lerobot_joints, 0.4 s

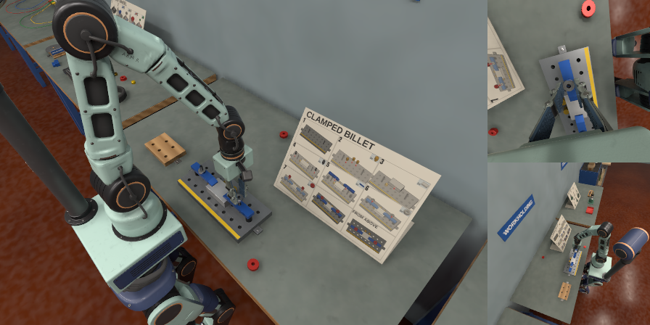R joints -1 7 -22 142 4 32 -114, 298 -99 117, 0 0 -100, -100 0 0, 26. Torso joints 407. Base. Camera -43 -572 869, 43 54 -73, 73 -68 -7
{"j1.pos": -1.2, "j2.pos": 6.5, "j3.pos": -22.2, "j4.pos": 142.1, "j5.pos": 4.4, "j6.pos": 31.9, "j7.pos": -114.5, "grip.pos": 19, "t1.pos": 407.0, "forward.pos": 0.0, "left.pos": 0.0, "turn_left.pos": 0.0}

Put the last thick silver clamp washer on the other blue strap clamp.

{"j1.pos": -0.6, "j2.pos": 8.4, "j3.pos": -21.7, "j4.pos": 142.6, "j5.pos": 6.0, "j6.pos": 29.7, "j7.pos": -116.1, "grip.pos": 0, "t1.pos": 406.9, "forward.pos": 0.0, "left.pos": 0.0, "turn_left.pos": 0.0}
